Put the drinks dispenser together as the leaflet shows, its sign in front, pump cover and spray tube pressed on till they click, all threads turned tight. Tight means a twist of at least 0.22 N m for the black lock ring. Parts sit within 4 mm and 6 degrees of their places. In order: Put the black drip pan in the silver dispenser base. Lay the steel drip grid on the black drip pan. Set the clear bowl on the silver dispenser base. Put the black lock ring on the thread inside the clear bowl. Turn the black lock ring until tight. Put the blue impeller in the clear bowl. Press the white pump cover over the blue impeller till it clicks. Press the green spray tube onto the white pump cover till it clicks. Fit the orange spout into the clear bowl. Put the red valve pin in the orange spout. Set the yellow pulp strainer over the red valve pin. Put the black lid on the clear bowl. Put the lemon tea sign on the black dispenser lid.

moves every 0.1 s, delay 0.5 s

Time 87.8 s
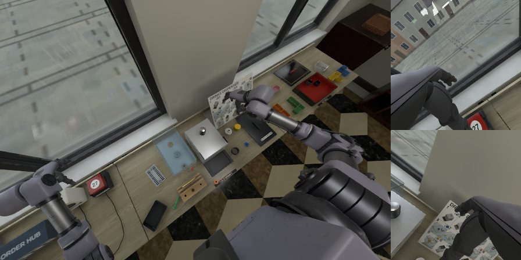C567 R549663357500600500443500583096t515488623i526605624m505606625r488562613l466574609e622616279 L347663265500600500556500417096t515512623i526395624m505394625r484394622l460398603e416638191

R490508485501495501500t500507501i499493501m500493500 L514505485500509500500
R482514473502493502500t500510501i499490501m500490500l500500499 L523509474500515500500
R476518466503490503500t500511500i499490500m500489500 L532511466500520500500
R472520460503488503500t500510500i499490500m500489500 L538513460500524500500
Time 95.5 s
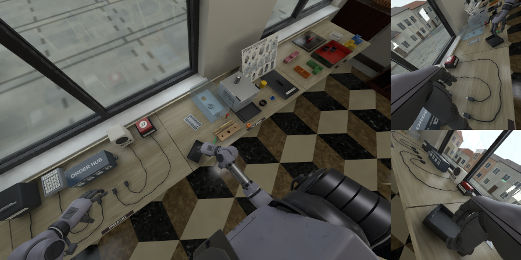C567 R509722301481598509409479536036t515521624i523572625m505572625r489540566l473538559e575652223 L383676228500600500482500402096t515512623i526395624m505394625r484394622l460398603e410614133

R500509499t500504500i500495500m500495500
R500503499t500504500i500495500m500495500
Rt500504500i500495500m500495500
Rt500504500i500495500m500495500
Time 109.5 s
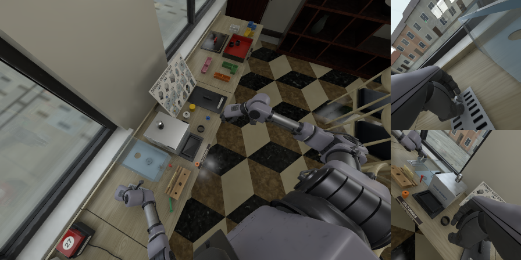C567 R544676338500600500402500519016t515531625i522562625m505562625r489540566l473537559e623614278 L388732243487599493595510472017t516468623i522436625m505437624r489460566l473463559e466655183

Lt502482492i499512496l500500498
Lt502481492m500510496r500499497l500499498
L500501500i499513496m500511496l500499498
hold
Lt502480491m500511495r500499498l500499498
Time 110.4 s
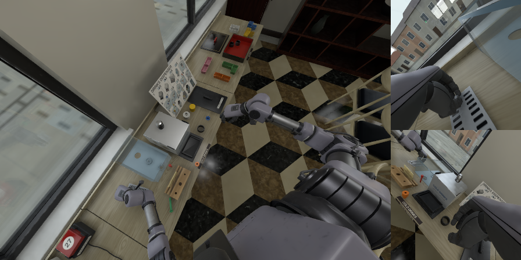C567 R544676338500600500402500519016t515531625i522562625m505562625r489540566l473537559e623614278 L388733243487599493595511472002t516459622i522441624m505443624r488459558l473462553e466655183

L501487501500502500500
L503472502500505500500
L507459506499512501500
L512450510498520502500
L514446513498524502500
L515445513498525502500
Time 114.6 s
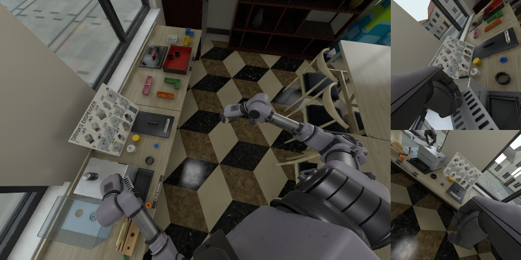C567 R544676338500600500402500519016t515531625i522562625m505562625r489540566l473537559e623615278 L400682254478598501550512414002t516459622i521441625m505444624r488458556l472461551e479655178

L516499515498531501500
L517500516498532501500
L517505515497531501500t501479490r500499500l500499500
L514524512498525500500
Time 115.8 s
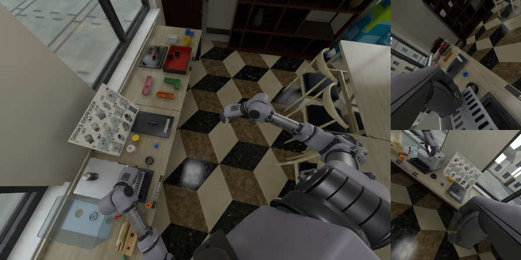C567 R544676338500600500402500519016t515531625i522562625m505562625r489540566l473537559e623615278 L412700265481597511478507403002t516459622i521441625m505443624r488457556l472460551e469655178

hold
hold
hold
L500500500
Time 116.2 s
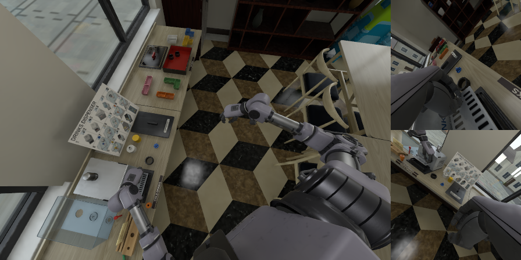C567 R544676338500600500402500519016t515531625i522562625m505562625r489540566l473537559e623615278 L412713265481597511478507403002t516459622i521441625m505443624r488457556l472460551e468655178

L499502501
L498504501
L497504501
L497504500
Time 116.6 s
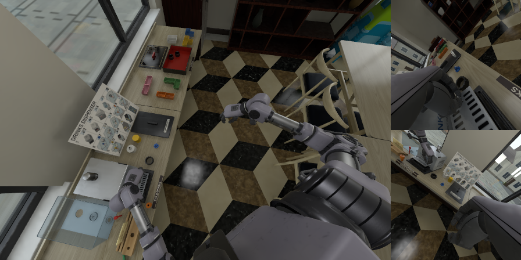C567 R544676338500600500402500519016t515531625i522562625m505562625r489540566l473537559e623615278 L412715265481597511478507403002t516459622i521441625m505443624r488457556l472460551e468655179

L497504500
L497505500
L498505500
L500504500
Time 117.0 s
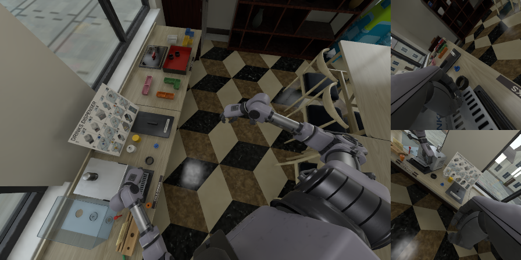C567 R544676338500600500402500519016t515531625i522562625m505562625r489540566l473537559e623615278 L412716265481597511478507403002t516459622i521441625m505443624r488457556l472460551e467655179

L501504500
L501504499
L501503498
L502502496
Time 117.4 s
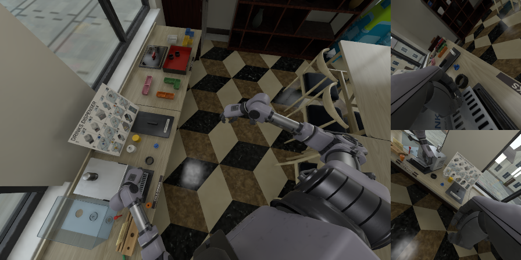C567 R544676338500600500402500519016t515531625i522562625m505562625r489540566l473537559e623615278 L410718265481597511478507403002t516459622i521441625m505443624r488457556l472460551e466655180

L503501496
L502501496499500500500
L501502498498500499500
L500503500498499497500
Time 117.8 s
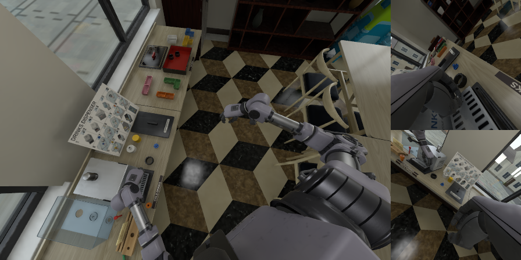C567 R544676338500600500402500519016t515531625i522562625m505562625r489540566l473537559e623615278 L411720265481597511478507403002t516459622i521441625m505443624r488457556l472460551e465655180

L499504501497499496500
L499504501497500497500
L499504501497500497500
L499504501497500497500
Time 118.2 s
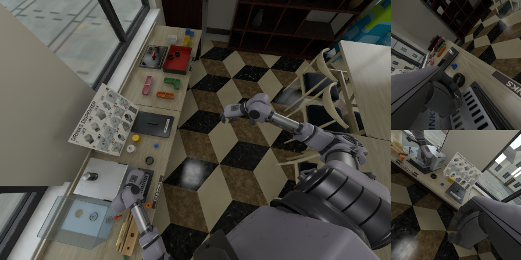C567 R544676338500600500402500519016t515531625i522562625m505562625r489540566l473537559e623615278 L411721264481598511478506403002t516459622i521442625m505443624r488457556l472460551e466655179

L499504501497500497500
L498503503498500496500
L498504503498500496500
L497503503498500497500
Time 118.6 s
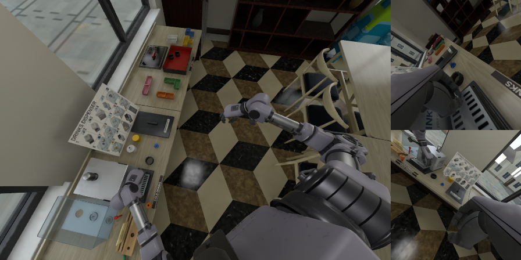C567 R544676338500600500402500519016t515531625i522562625m505562625r489540566l473537559e623615278 L411722264485599507479504402002t516459622i521442625m505443624r488457556l472460551e464655180

hold
hold
L500501500499500500500
hold
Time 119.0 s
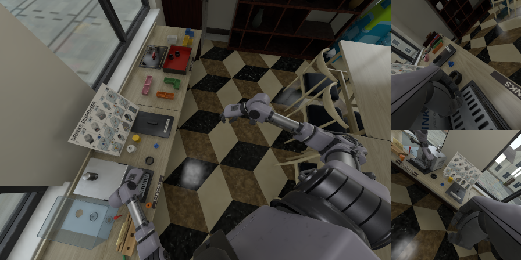C567 R544676338500600500402500519016t515531625i522562625m505562625r489540566l473537559e623615278 L410724264491600503479501402002t516459622i521442625m505444624r488457556l472460551e461655183

hold
L500500500500500500500t501484493i499509496m500507496
Lt500494498i500503499m500503499
Lt500501500i500499500m500499500
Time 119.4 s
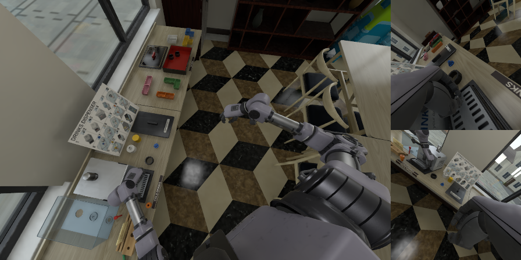C567 R544676338500600500402500519016t515531625i522562625m505562625r489540566l473537559e623615278 L410725265492600502479500402002t516459622i521442625m505444624r488457556l472460551e459655185

hold
Li500499500m500499500
Lt500500499i500499500m500499500
Lt500503500i500497500m500497500
Lt499509501i501493500m500492500r500501503l500501502
Lt499514501i501489500m500487500r500502506l501502505
L500498500t499512502i501488501m500490501r500503507l501502506
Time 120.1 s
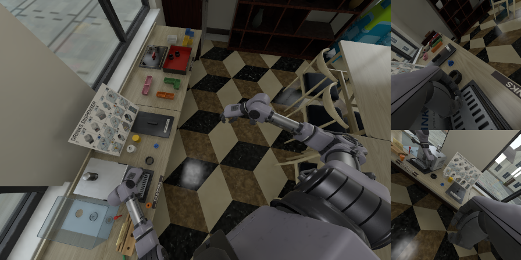C567 R544676338500600500402500519016t515531625i522562625m505562625r489540566l473537559e623615278 L410725265493600501479500402006t516462623i522440625m505442624r488457556l472460551e459655185

L500486501i501488501m500495501r500501505l500501505
L501472501t500503501i501489501r500500504l500500503
L500457501i500499500r500500503l500500502
L499447499t500501500i500504500
L496442496501501499500
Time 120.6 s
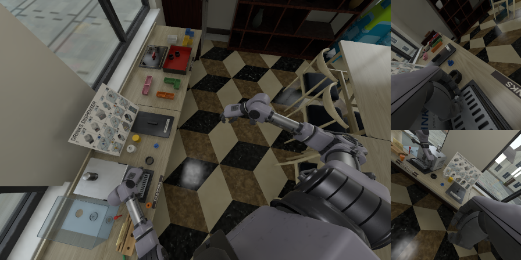C567 R544676338500600500402500519016t515531625i522562625m505562625r489540566l473537559e623615278 L410725265493600501479500402020t515470623i522435624m505434624r488458559l473461553e459655185

L492442491503503498500i500503500
L482447481506506497500
L475456472508508495500
L473463469509509494500
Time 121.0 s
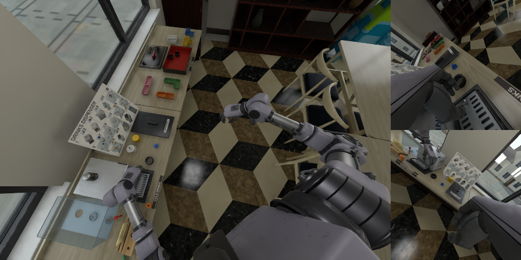C567 R544676338500600500402500519016t515531625i522562625m505562625r489540566l473537559e623615278 L410714265492600501479500402036t515477624i523423625m505429625r489460565l473462558e460655183

L477472473508509494500
L486483484
hold
hold
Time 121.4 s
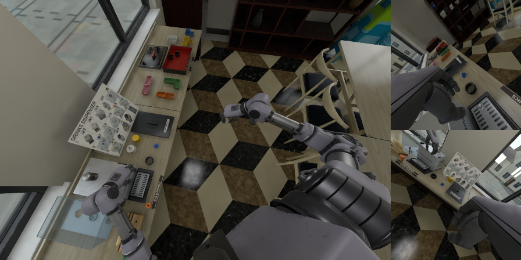C567 R544676338500600500402500519016t515531625i522562625m505562625r489540566l473537559e623614278 L406690261494600507475505403034t515478624i523428625m505429625r489460566l473462559e452654175

hold
hold
hold
L499500500
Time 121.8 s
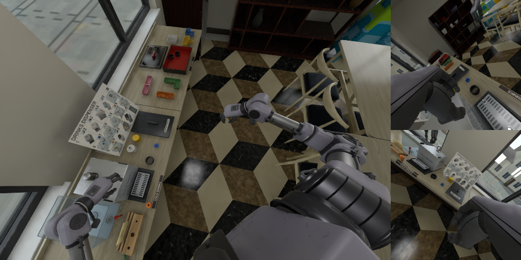C567 R543676338500600500402500519016t515531625i522562625m505562625r489540566l473537559e623614278 L398677251502599517465516408034t515478624i523429625m505429625r489460566l473462559e428641153

hold
hold
hold
hold
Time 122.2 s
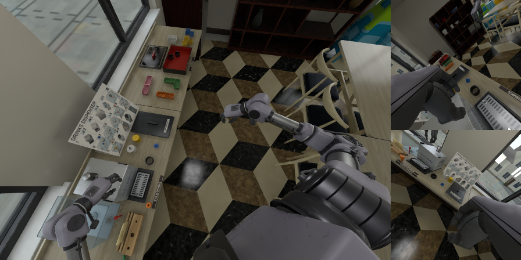C567 R544676338500600500402500519016t515531625i522562625m505562625r489540566l473537559e623615278 L398677251502599517465517408034t515478624i523429625m505429625r489460566l473462559e427641153

Lt500504501i500495502m500498501r500500501
Lt500514502i501484503m500489502r500502513l501502506
Lt500525501i502475501m500477502r500493537l500499527
Lt500529498i502476498m500471500r497456553l496475546
Lt500521496i502482496m500476498r495439541l489443539
Lr496449517l488441516
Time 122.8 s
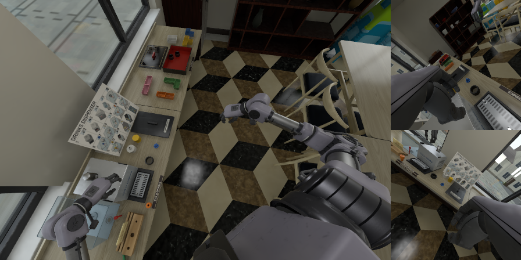C567 R544676338500600500402500519016t515531625i522562625m505562625r489540566l473537559e623615278 L397677251502599517465517408034t515478624i523428625m505429625r489460566l473462559e427641153

Lr497471500l492464498
Lr499487498l497485494
Ll499494497
Ll499496498 B501502502
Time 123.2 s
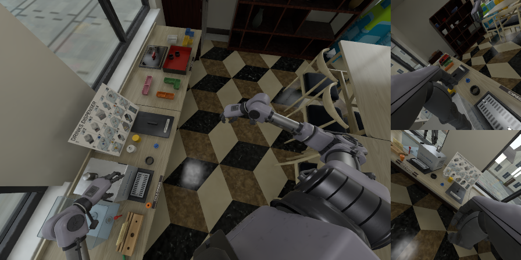C567 R544676338500600500402500519016t515531625i522562625m505562625r489540566l473537559e623615278 L397677251502599517465517408089t515505625i525401626m505402627r488438617l471451600e427641153

Ll500499500 B504510508
Ll500499500 B509523518
B514537529
B518547537
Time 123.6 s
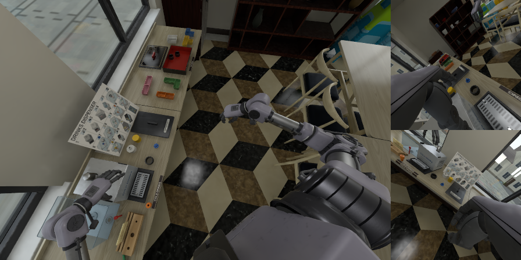C567 R544676338500600500402500519016t515531625i522562625m505562625r489540566l473537559e623615278 L397677251502599517465517408096t515512623i526394624m505393625r484395622l461401605e427641153

B521554543
B522557546
B521556545
B519551541
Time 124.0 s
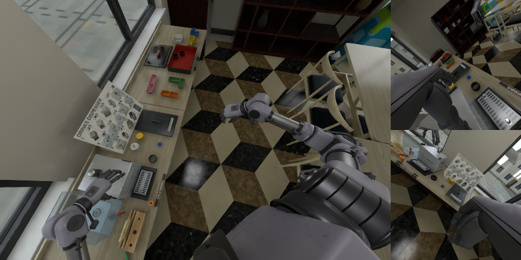C567 R544676338500600500402500519016t515531625i522562625m505562625r489540566l473537559e626614277 L398678251502599517465517408096t515512623i526394624m505393625r484394622l460399604e428641154

B516543534
B513532526
B508520516
hold
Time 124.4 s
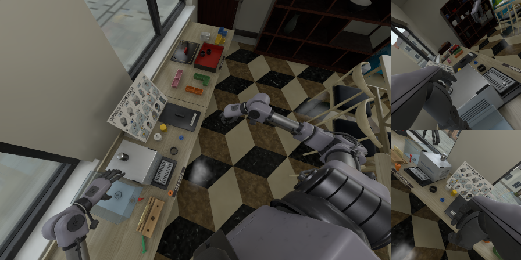C567 R544676338500600500402500519016t515531625i522562625m505562625r489540566l473537559e628615277 L397677251502599517465517408096t515512623i526394624m505393625r484394622l460399604e430641155

hold
hold
hold
hold
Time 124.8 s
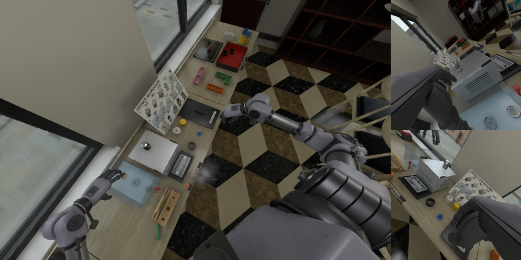C567 R543676338500600500402500519016t515531625i522562625m505562625r489540566l473537559e625615277 L397677251502599517465517408096t515512623i526394624m505393625r484394622l460399604e428641153

hold
hold
hold
L499502499t500498501i500502501m500501500l500501500
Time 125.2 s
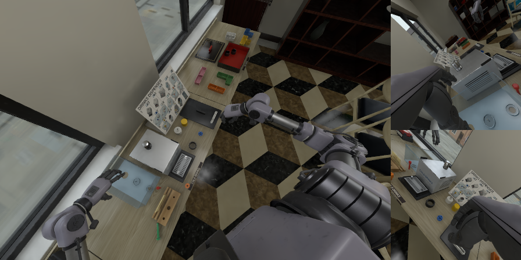C567 R544676338500600500402500519016t515531625i522562625m505562625r489540566l473537559e623615278 L397677251503599517465517408096t515512623i526394624m505393625r484394622l460399604e427641153

L494510493502502499500t500490502i499508501m500504500r500504500l501503502
L487520485505504497500t500487502i499511501m500508500r501507500l501505503
L482527479506506496500t500486501i499511500m500510500r501510500l501506503
L480531477507507496500t500489500i499510500m500510500r501510500l502508503
L481529480507506497500t500491500i499510500m500510500r501510500l502508502
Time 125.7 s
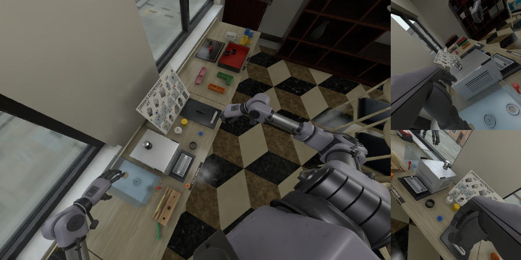C567 R544676338500600500402500519016t515531625i522562625m505562625r489540566l473537559e623615278 L397677251502599517465517408096t515512623i526394624m505393625r484394622l460399604e427641153

L484524483506505497500t500491500i499510500m500511500r501510500l502509501
L488518486504504498500t500495500i500505500m500511500r501511500l501507501
L491514490503504499500t500497500i500505500m500506500r501510500l501506500
L495508494t500498500i500504500m500505500r500504500
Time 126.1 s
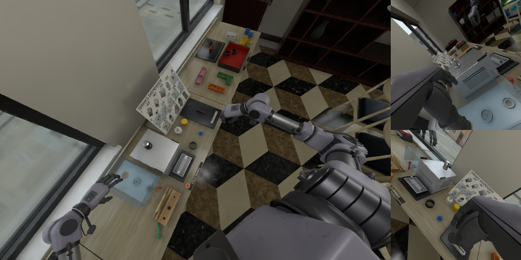C567 R544676338500600500402500519016t515531625i522562625m505562625r489540566l473537559e623614278 L393685246507597522461523411081t515500625i525406625m505401625r485401622l462405607e423636148

Lt500498500m500504500r500503500
L500500500500500500500t500501500i500501500m500501500
Lt500493499i500504500m500502500
Lt500499500i500501500
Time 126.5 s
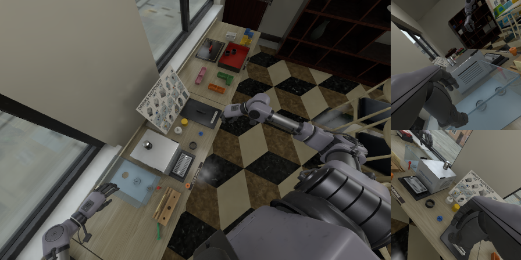C567 R544676338500600500402500519016t515531625i522562625m505562625r489540566l473537559e623615278 L386695238513594530455533417058t515489625i524417625m505415625r486414622l464416609e419634149

Lt500497500i500502500
Lt500502500i500498500
L501500500t500501500
L502501500
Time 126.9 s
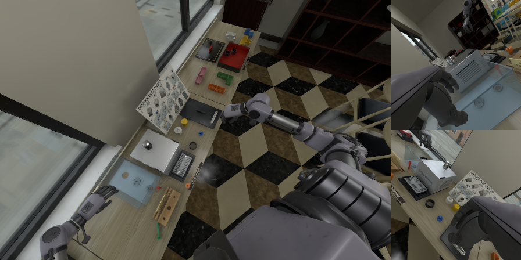C567 R544676338500600500402500519016t515531625i522562625m505562625r489540566l473537559e623615278 L385697237514594531454534418052t515487625i523421625m505420625r486420622l465420609e418634150

hold
hold
hold
L498511502t500496500i500504500m500504500r500504500l501504500
L497522503500501499500t500495500i500505500m500505500r500505500l501506500
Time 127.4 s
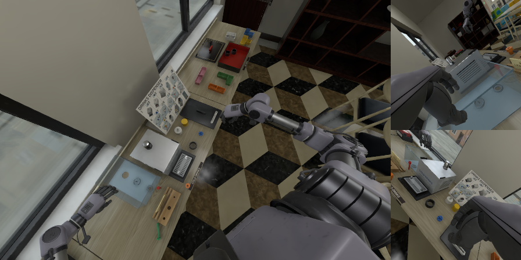C567 R544676338500600500402500519016t515531625i522562625m505562625r489540566l473537559e623615278 L385697237514594531454534418049t515485625i523422625m505421625r486421622l465420609e418634150

L499528503t500495500i500505500m500505500r500506500l501506500
L499530501t500495500i500505500m500505500r501506500l501506500
L500530500t500496500i500505500m500505500r501506499l501505500
L500527500t500496500i500505500m500505500r501506500l501505500
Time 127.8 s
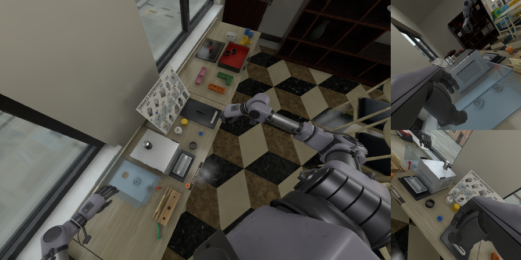C567 R544676338500600500402500519016t515531625i522562625m505562625r489540566l473537559e623615278 L385698237514594531454534418049t515486625i523421625m505421625r486421622l465420609e418634150

L500521500t500495500i500505500m500505500r501506500l501505500
L500514500t500495500i500505500m500505500r500505500l501505500
L500506500t500495500i499505500m500505500r501506500l501504500
L500502499t500495500i499505500m500505500r501506500l501504500
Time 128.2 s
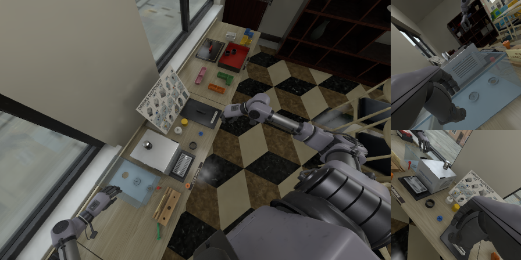C567 R544676338500600500402500519016t515531625i522562625m505562625r489540566l473537559e623615278 L385710238516594531453535419037t515479625i523428625m505428625r487428622l467428609e420639159

Lt500495500i499505500m500505500r500505500l501504500
Lt500495500i499506500m500505500r501506500l501504500
Lt500494500i499506500m500505500r501506500l501504500
Lt500494500i499506500m500506500r501506500l501504500
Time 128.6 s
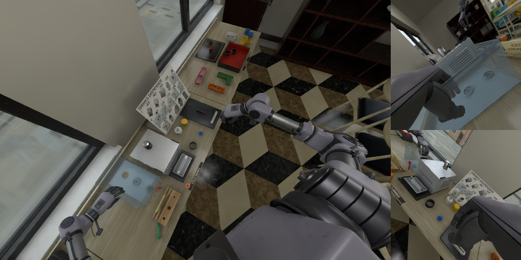C567 R544676338500600500402500519016t515531625i522562625m505562625r489540566l473537559e623615278 L385718238516594531453535419025t515474625i522434625m505434625r488435622l468434609e421641167

Lt500494500i499506500m500506500r500505500l501504500
Lt500498500i500503500m500506500l501504500
Lt501490497i500506498m500502499r500504499l501505500
L499500499500500500500t503471487i499515493m500505496l501506500
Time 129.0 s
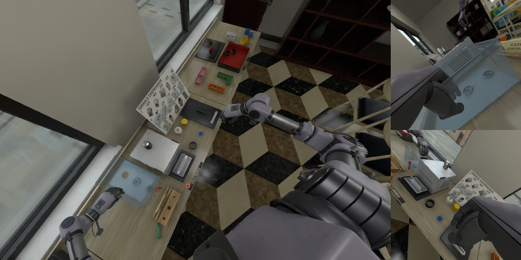C567 R544676338500600500402500519016t515531625i522562625m505562625r489540566l473537559e623615278 L385719238515594531453535419012t515468625i522441626m505440626r488443622l469439609e421641167

Lt506457475i498522488m500509494r500502500
L500500500t507454470i498522488m500510494r501507497l500504499
Li498522488m500510494r501508496l500505498
L500499501t508456471r501509496l500505498
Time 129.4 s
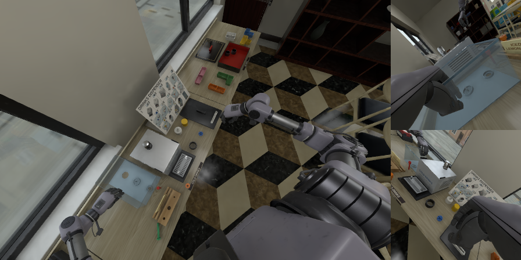C567 R544676338500600500402500519016t515531625i522562625m505562625r489540566l473537559e623615278 L385719238515594531453534418004t515465625i521445626m505448626r489449622l470444609e421641167

Lt508456472l500504499
Ll499503499
hold
Ll499503499
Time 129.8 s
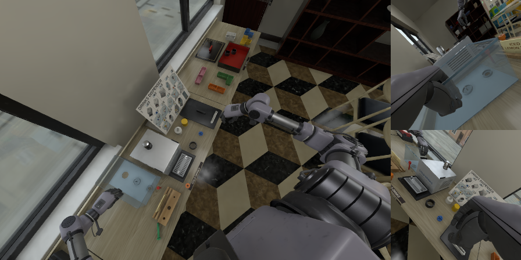C567 R544676338500600500402500519016t515531625i522562625m505562625r489540566l473537559e623615278 L385719238514594529453533418000t514461624i521449624m505449624r489450622l471447610e421641167

Ll499503499
L500498501m500510495l499503499
Lr501509495l499503499
Ll499503499
Ll499502499
Ll499502499
L499496500l498502500
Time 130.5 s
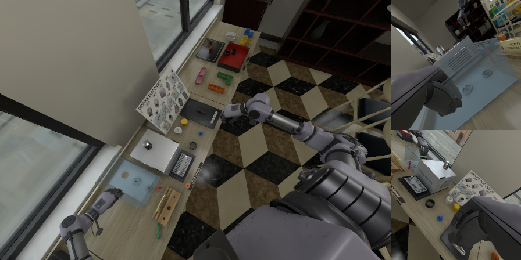C567 R544676338500600500402500519016t515531625i522562625m505562625r489540566l473537559e623615278 L385719238515595529453533418000t514461624i521449624m505449624r489450622l471447609e421641167

L500492501500500500500l498501500
L500486501l498502500
L500480501l498502499
L499471500i498522489l498502499
L500459500t509456472l498502499
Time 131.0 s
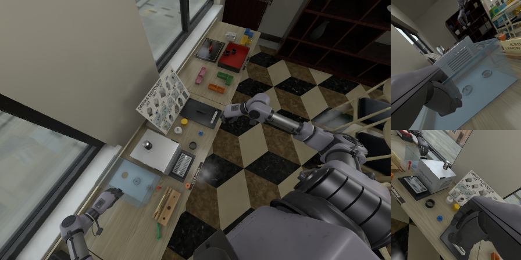C567 R544676338500600500402500519016t515531625i522562625m505562625r489540566l473537559e623614278 L385719238515595529453533418000t514461624i521449624m505449624r489450622l471447609e421641167

L499451500l498501500
L499448500t509456471i498522488l497500500
L500449500l497500500
L500449501l497501500
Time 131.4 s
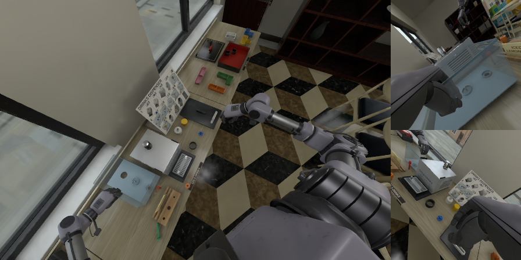C567 R544676338500600500402500519016t515531625i522562625m505562625r489540566l473537559e623614278 L385714238514595527453531417000t514461624i521449624m505449624r489451622l471447609e421641163

L501449502
L502449503
L506451506
L511452510
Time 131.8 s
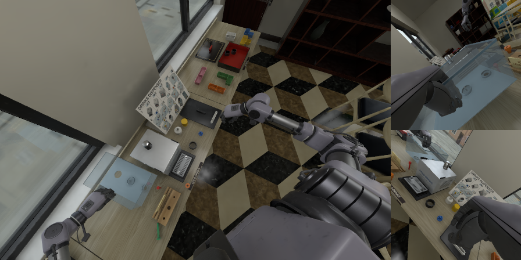C567 R544676338500600500402500519016t515531625i522562625m505562625r489540566l473537559e623614278 L385695238513595527453530417000t515461624i521449625m505450624r489451622l471447608e418634151

L519459516
L527466523
L533476528
L536486531
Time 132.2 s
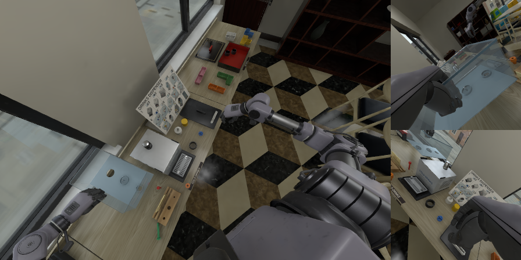C567 R544676338500600500402500519016t515531625i522562625m505562625r489540566l473537559e623614278 L385674238513595527453530417000t515461624i521449625m505450624r489451622l471447609e409620141

L537492532
L538496533
L537498532
L538498532
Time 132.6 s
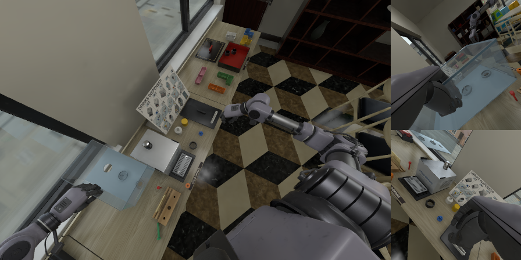C567 R544676338500600500402500519016t515531625i522562625m505562625r489540566l473537559e623615278 L393657244514595527453530417000t515461624i521449625m505450624r489451622l471447609e404612139

L539498533
L539498533
L533500528
L525504521
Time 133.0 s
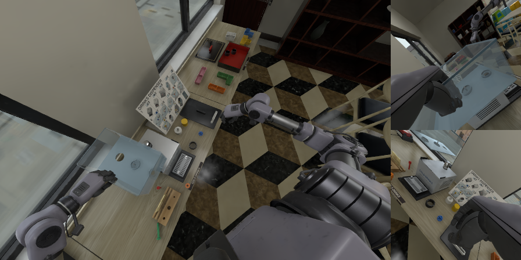C567 R544676338500600500402500519016t515531625i522562625m505562625r489540566l473537559e623615278 L409653258514595527453531417000t515461624i521449625m505450624r489451622l471447609e418635153

L515510512
L506513505502499499500t508456472i498521489m500509495
L501511501
L500505500
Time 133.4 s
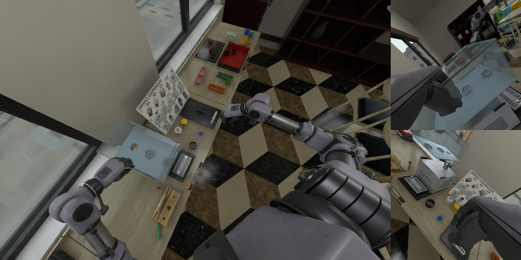C567 R544676338501600500402501519016t515531625i522562625m505562625r489540566l473537559e623615278 L425654271514595527453531417000t515461624i521449625m505450624r489451622l471447609e444652180

hold
hold
hold
L500498501503501499500
